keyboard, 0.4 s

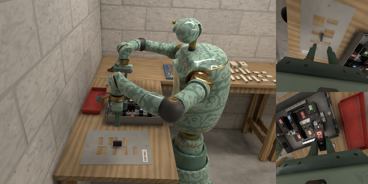R -72 640 1307, -3 98 -20, -99 0 14, 23. L -71 649 911, -1 100 0, -4 0 100, 36. Base. Camera 1661, 2 47 88, 100 -4 0

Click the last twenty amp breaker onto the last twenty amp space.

R> d50 f12 s86 q6 x10
